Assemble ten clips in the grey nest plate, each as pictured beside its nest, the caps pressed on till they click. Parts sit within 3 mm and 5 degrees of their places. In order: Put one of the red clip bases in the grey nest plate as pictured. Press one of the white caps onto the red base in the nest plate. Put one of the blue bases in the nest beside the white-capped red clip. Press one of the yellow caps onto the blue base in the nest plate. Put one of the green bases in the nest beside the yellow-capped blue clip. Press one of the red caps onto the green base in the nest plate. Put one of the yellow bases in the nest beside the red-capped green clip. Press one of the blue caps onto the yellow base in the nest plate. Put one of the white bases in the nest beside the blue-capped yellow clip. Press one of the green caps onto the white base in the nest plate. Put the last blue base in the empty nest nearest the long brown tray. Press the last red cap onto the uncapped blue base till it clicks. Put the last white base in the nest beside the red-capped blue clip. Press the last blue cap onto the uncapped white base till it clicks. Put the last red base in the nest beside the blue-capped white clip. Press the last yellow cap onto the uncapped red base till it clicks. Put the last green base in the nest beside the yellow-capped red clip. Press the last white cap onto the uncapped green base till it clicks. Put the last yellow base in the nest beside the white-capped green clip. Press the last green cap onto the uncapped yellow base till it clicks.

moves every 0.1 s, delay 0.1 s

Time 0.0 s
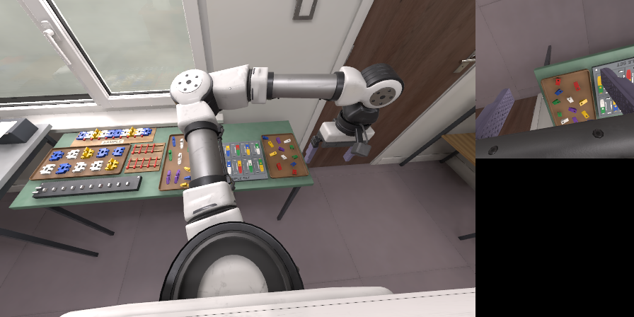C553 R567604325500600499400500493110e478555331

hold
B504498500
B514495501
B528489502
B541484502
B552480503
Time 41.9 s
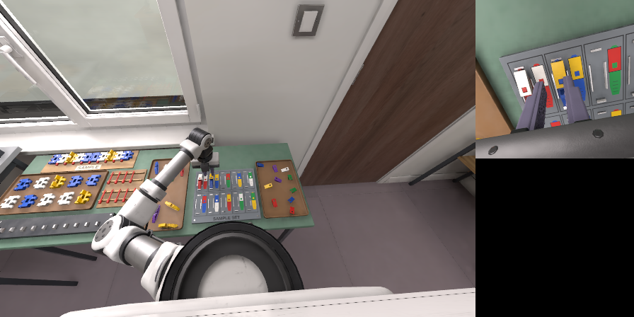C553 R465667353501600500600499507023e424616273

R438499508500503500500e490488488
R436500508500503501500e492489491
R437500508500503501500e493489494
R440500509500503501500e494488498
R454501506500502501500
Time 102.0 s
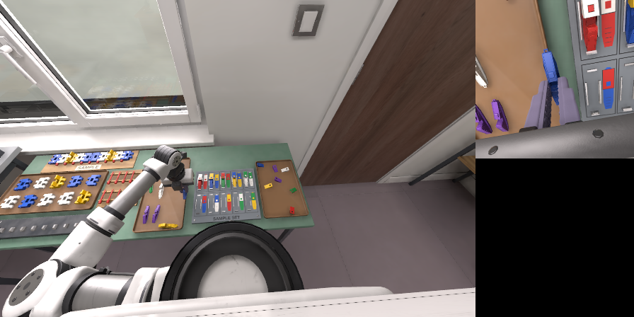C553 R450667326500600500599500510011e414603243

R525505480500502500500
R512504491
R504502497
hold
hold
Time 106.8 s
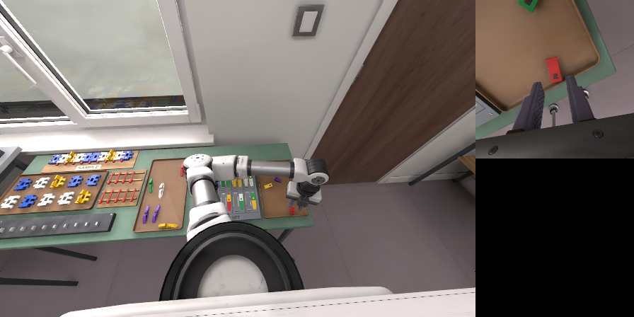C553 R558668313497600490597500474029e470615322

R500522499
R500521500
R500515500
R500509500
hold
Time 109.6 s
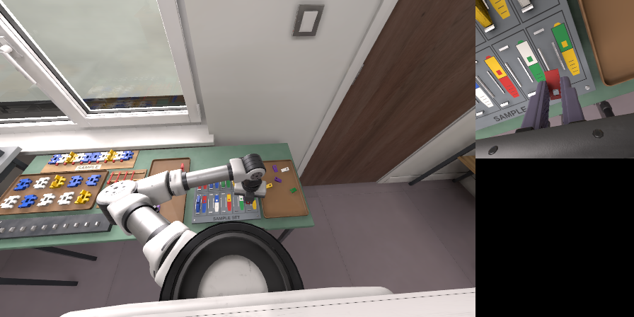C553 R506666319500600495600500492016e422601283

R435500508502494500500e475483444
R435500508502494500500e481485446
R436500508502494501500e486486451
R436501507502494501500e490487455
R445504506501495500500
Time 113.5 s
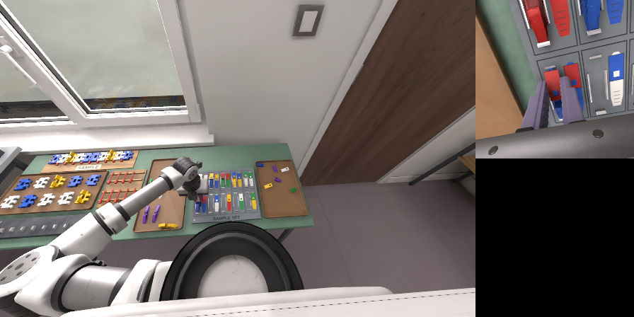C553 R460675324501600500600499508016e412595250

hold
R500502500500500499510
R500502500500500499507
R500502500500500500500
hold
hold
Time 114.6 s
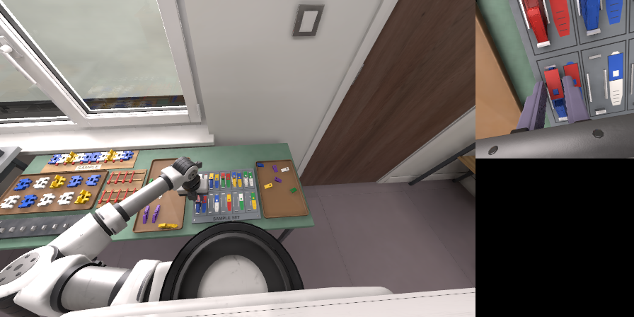C553 R460672324501600500600499508023e412593249

R473483508
R456491513
R444498516500499500500
R439500518e499495496
R438500518500499501500e500499501
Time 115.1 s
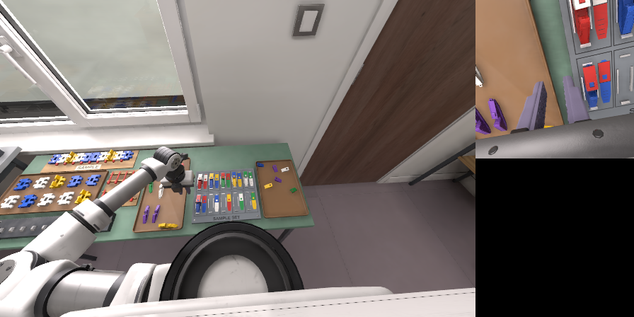C553 R441666330501600500600499508023e411588247

R439499518
R448500515
R463502511500499501500
R480503506
R492502502
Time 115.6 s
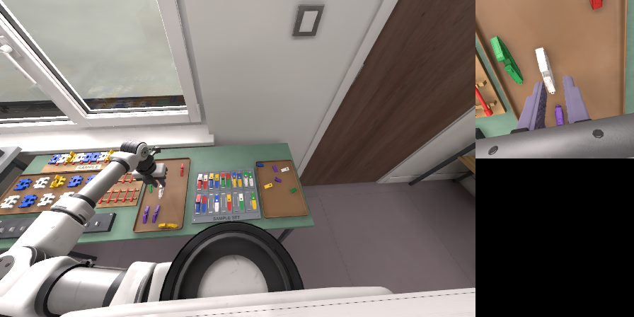C553 R416667337501600500600499510023e411588250

hold
hold
R500509499
R501518499500499501500
R501523499
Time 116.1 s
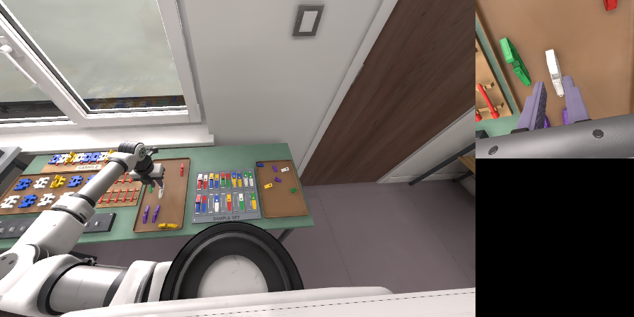C553 R414671337500600500599500510023e411589250

R501521500
R500516500
R500509500
hold
R500501500
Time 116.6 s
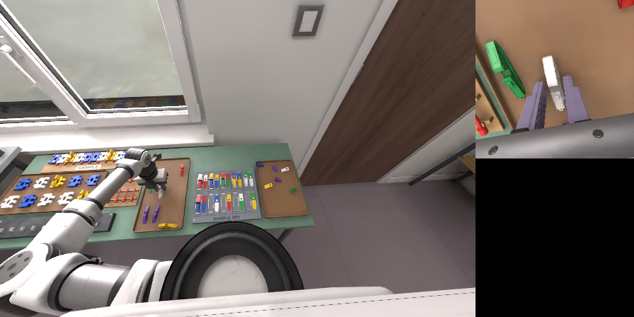C553 R415677337500600500599500511023e411592251

hold
hold
R500500500500500500477
hold
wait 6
R500495500
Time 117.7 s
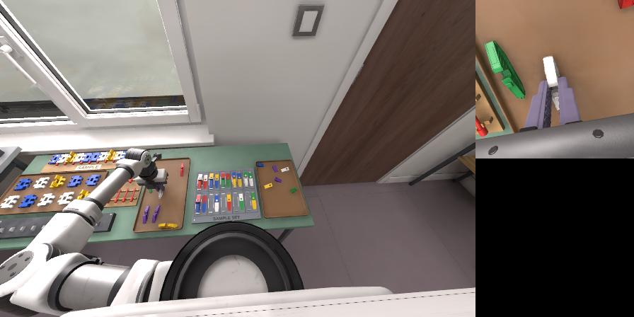C553 R415677337500600500599500511011e412593251

R500485500
R503477499500504500500
R507474498500510499500
R515478496500522499500
R524487494499537500500e499492496
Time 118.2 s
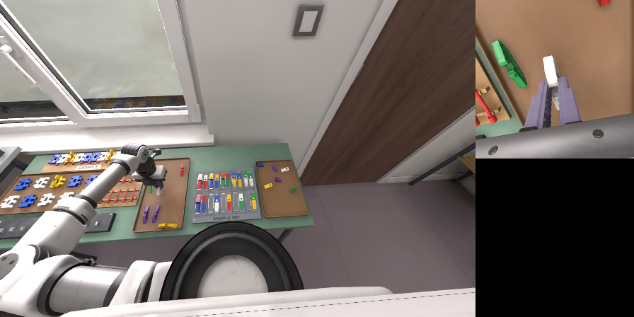C553 R417667336500600500600500496011e411587249

R531496491499548500500
R533500490499552500500
R533501490499552500500
R533500491499552500500
R534501491499553499500
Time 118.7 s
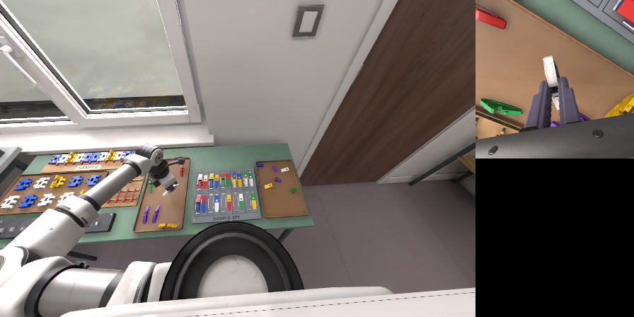C553 R434667332500600500561500420011e410583248

R533500490499553500500e500493505
R533500490499552500500e500493506
R533500490499552500500e500491508
R533500491499552500500e500490510
R534501491499552500500e500491512
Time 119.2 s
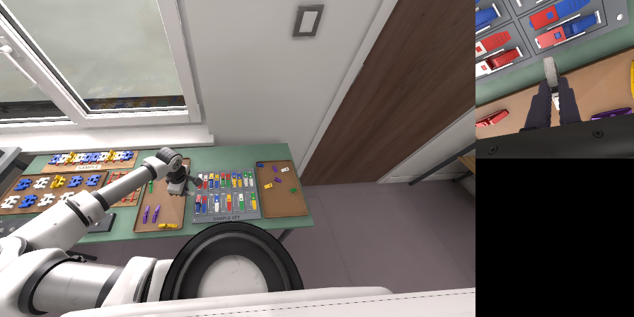C553 R451667327500600500473500404011e410578252

R534500491499552500500e501492515
R534500490499552500500
R533500490499552500500
R533500491499552500500
R529502492499545500500e503494519
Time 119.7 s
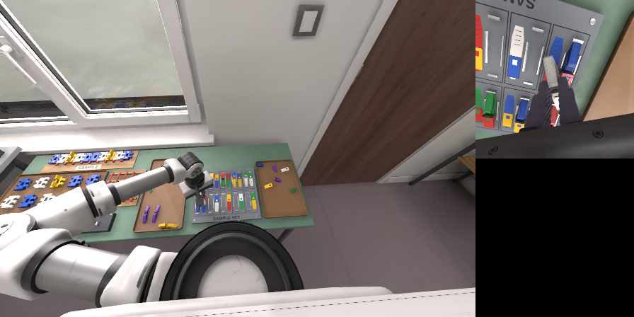C553 R467666322499600500407500462011e411572261

R520506494500532500500
R511508496500518499500
R504505499
hold
hold
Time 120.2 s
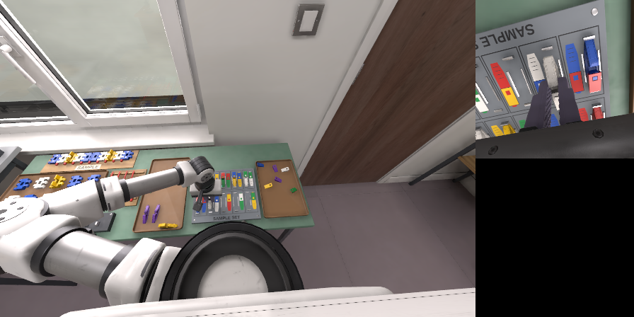C553 R473668320500600500400500493011e412573265

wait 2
R500506499499500500500
R501512498499500499500
R501516499499500499500
R500514500
R500511500
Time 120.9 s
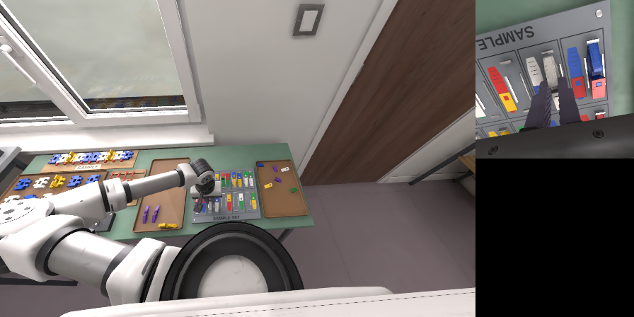C553 R473673320501600499400501493011e412576266

R500507500
hold
hold
R500503500500500500518
hold
hold
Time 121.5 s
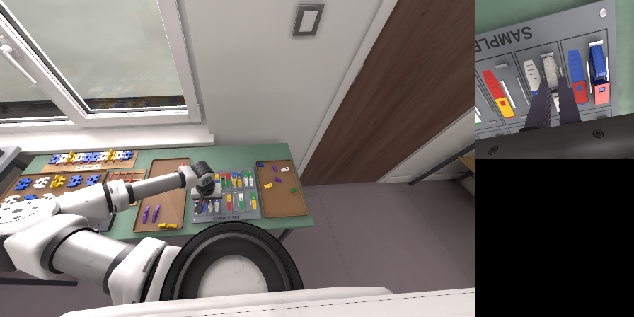C553 R473675320502600499400502493011e412577266

hold
R500503500
hold
R500498500
R500490500
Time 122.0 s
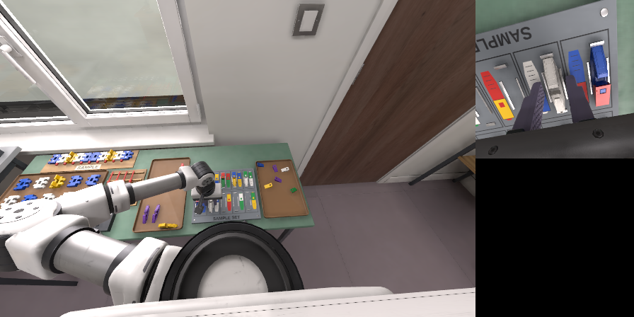C553 R473675320502600499400501493029e412577266

R501481501500499500500
R506477506500495500500
R515479513501489500500e503498512
R529487527502480500500e509512532
R541495539503471501500e516524549
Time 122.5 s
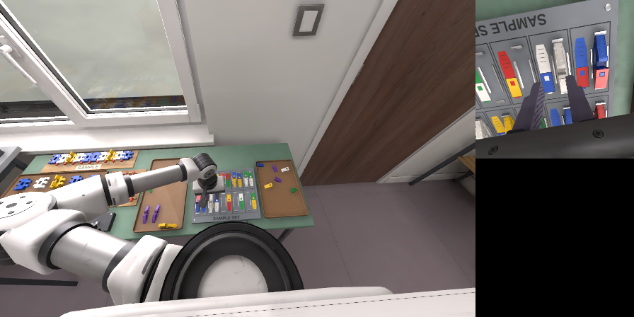C553 R479666325501600500403501478029e413575271

R548500545503465501500
R549500546503464501500
R548500545503464501500
R548499545503464502500
R548500545502464502500
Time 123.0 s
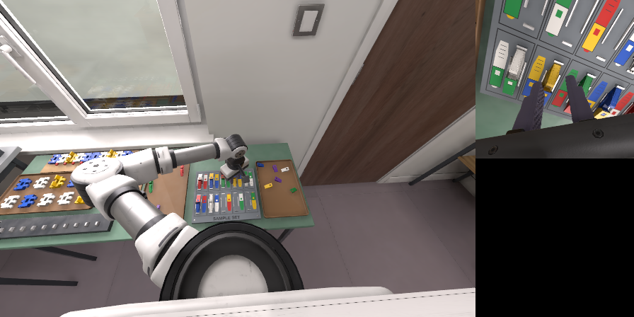C553 R503666348497600503433500426029e429587301

R549499545502464502500
R548499545502464502500e553515544
R546499543502466502500
R535502533501473502500
R522503521501483501500
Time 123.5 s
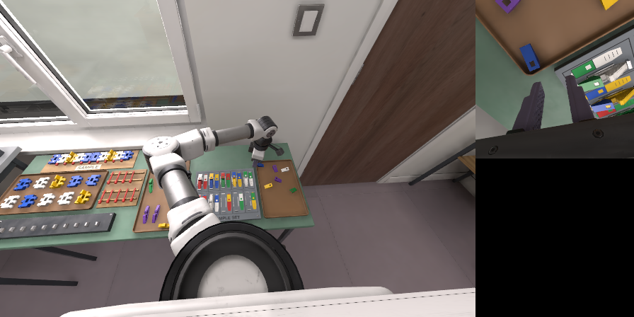C553 R525667369490600500485499401029e455593323

R510502510501492500500
hold
R500500501
hold
hold
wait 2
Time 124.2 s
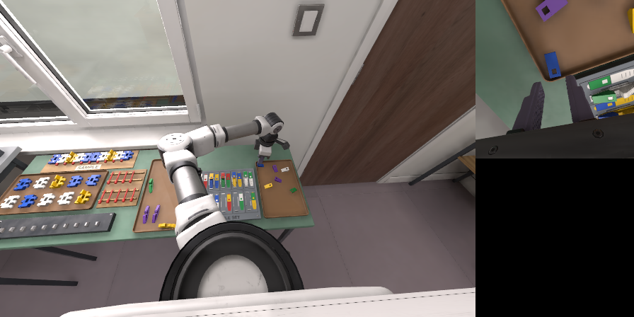C553 R528667372490600500492500400029e458594324

R499500500
hold
hold
hold
R500500500500500500471
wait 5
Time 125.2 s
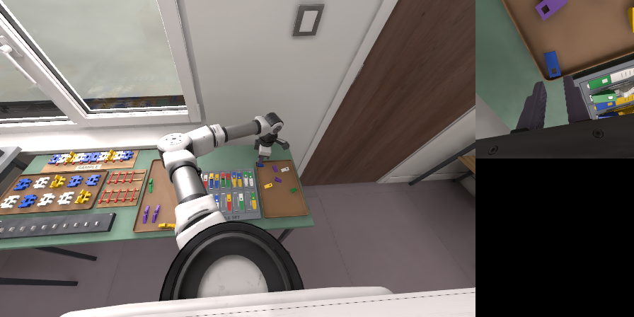C553 R527667372490600500492500400009e458594324

hold
hold
R503501499500500497500
R509503499500499492500
R510507499500499491500
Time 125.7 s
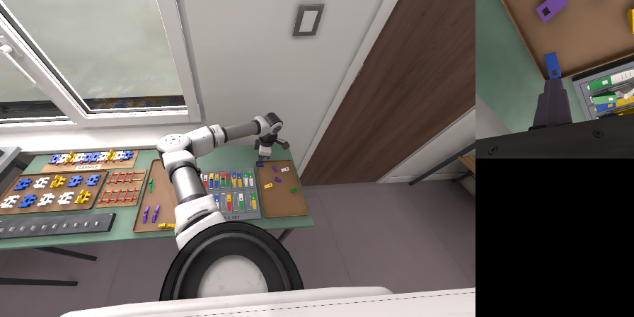C553 R529668371495600500493500400000e457595323

R506512500
R501516500500500498500
R500520500
R500518500
R500513500
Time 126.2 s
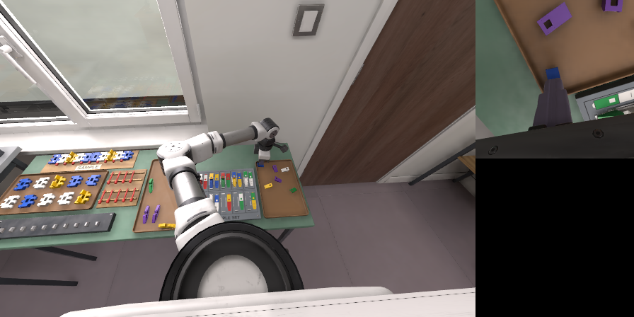C553 R530675371500600500493500400000e457600322

R500506499
R500503498
R500502496
R501502492
R501502490
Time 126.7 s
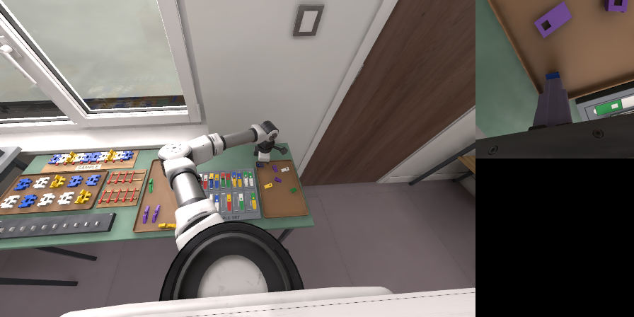C553 R531676370500600501493501400000e456600322

R500503491
R500503493
hold
hold
hold
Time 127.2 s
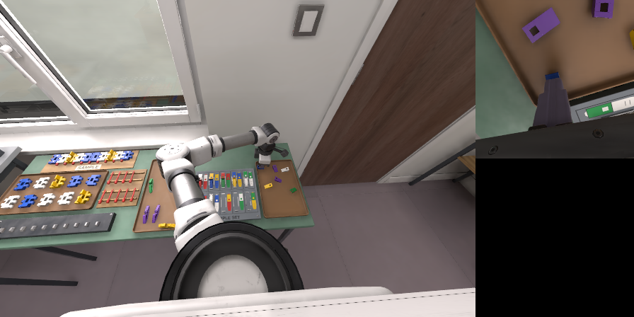C553 R531676368500600501493501400000e455600321

R500495499499500500528
R500487499499500501500
R498479500500500505500e504488506
R497477500501501510500e510484510
R498484501
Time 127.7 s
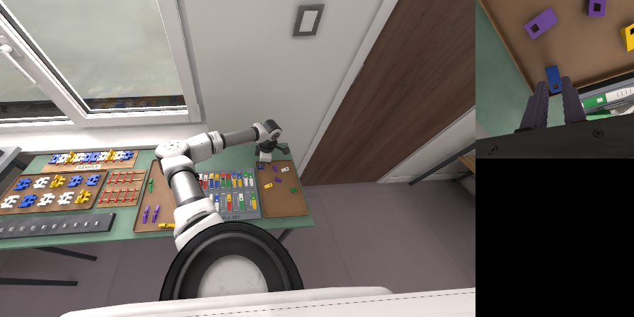C553 R530670367493600501493500400028e457596323

R499494500500500504500
R499500500
hold
hold
hold
hold
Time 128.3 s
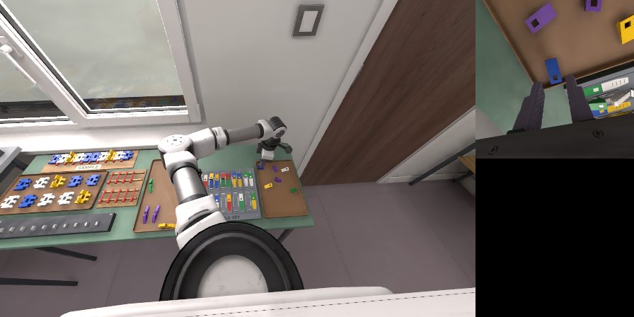C553 R530668367490599501493500400028e458595324

R499509500500498500500
R499518500500497500500
R499523500500497500500
R500521500
R500515500
R500509500
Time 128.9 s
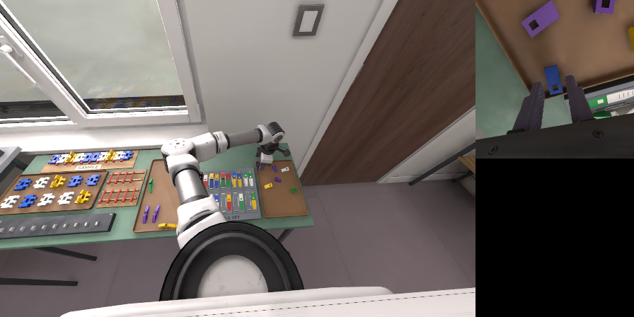C553 R529677367490599500496500400028e459599324

hold
hold
hold
R500500500500500500472
hold
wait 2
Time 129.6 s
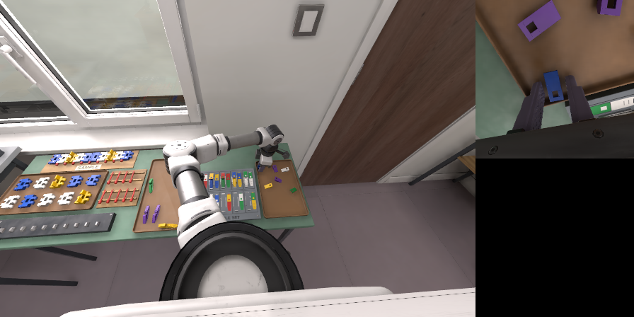C553 R529678368490599500496500400022e460600324

hold
hold
R500498500
R500490500
R499481499500499500500
R494475495500495499500
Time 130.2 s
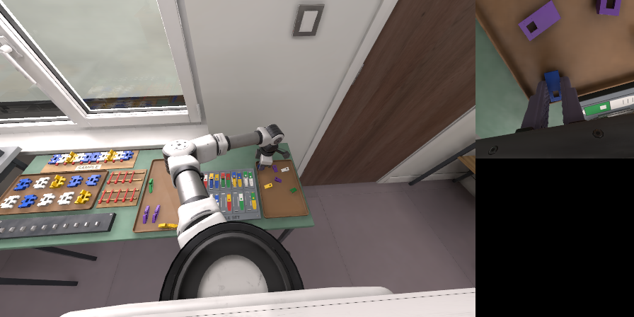C553 R529676367490599500496500400016e459598324

R485475490500488499500
R470481479500475498500
R457489469500465498500e456507467
R450496464500459498500
R449499463501458498500
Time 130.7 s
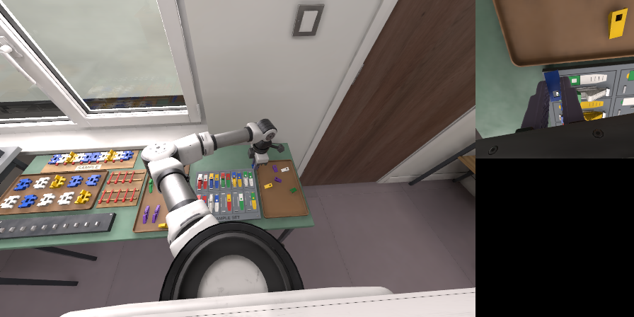C553 R516667358493600498534500406016e441598311

R450501463501458498500
R450501462501458498500
R449501463501458498500e463511436
R449502463502457499500e468513431
R450503463502458500500e475511430
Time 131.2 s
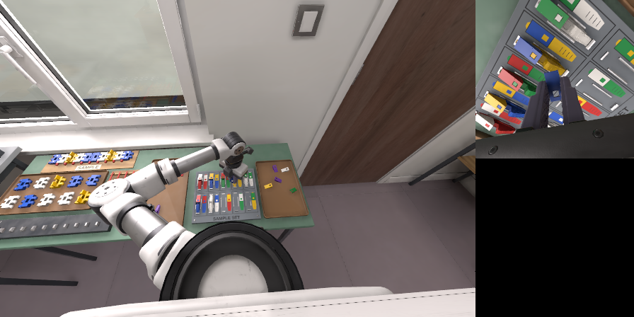C553 R491666339499600497589499454016e421603280

R452505464502460500500e482509430
R463508472501469500500
R476510482501480500500
R489507492500490500500
hold
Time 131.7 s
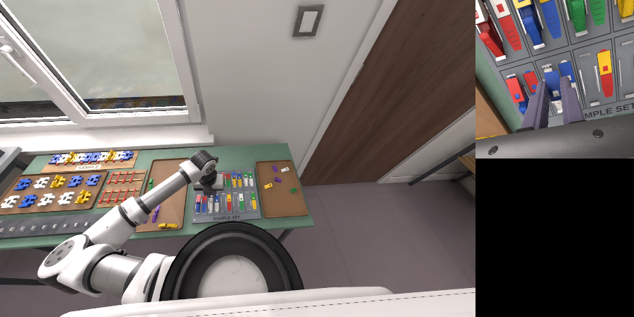C553 R473670325500600500600500506016e416607255

hold
hold
R500504501500501500500
R501509501500501499500
R501511500
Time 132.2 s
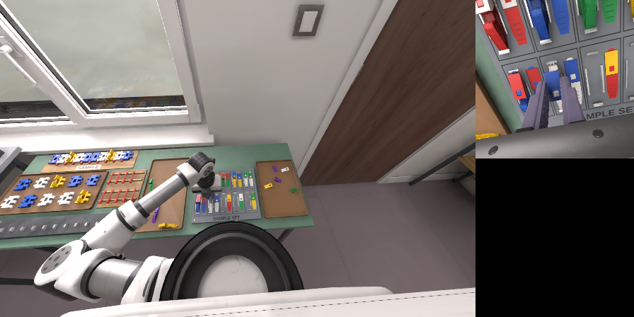C553 R473671325501600499600499507016e416607256

R500509500
R500505500
hold
hold
hold
R499505500
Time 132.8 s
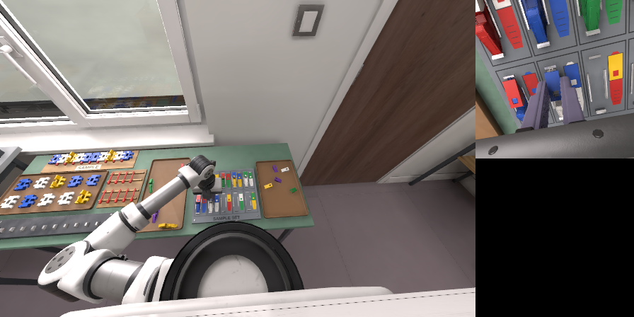C553 R473674325501600499600499507016e416608255

R499510500
R499513499500499500500
R499515499
R499516499
R499514499
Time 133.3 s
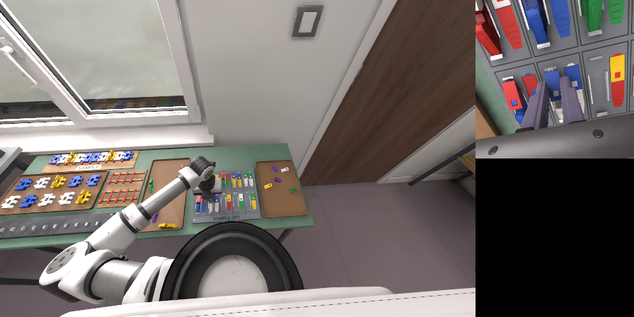C553 R473676326502600500600498507016e416609256

R500505499
R500497499
R500495499
R500495500e500500500
Re501502500
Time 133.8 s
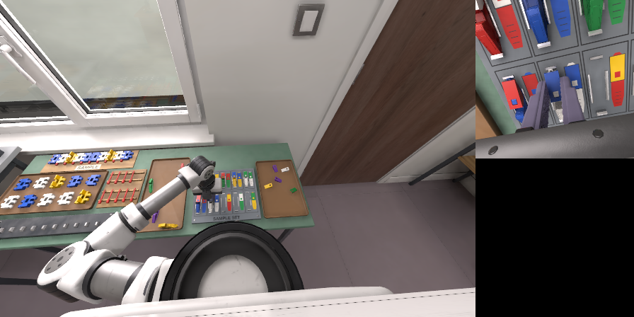C553 R473674325501600499600499508016e416608255

hold
hold
R500504500
R500507500
R500506500
